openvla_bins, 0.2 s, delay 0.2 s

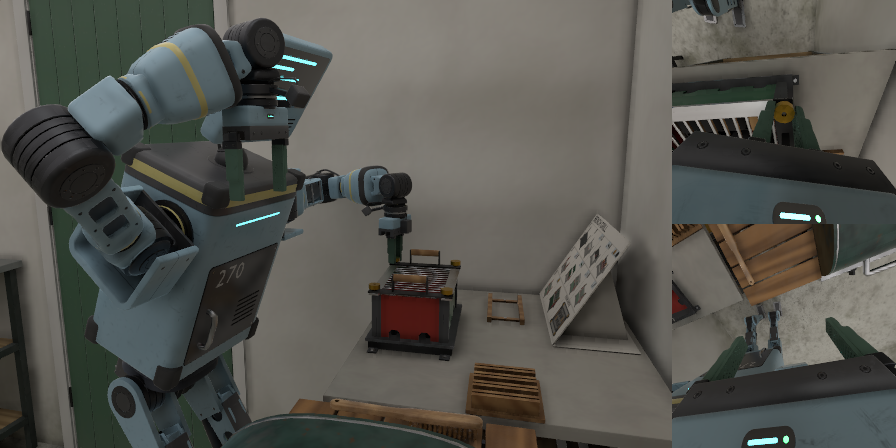R -116 -55 827, 2 98 18, -41 17 -90, 110. L 169 97 1548, 1 98 18, 56 -15 81, 25. Base. Camera 532, -2 -98 -18

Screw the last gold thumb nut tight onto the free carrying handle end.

128 128 128 128 128 128 255 128 128 128 128 115 126 84 128 128 128
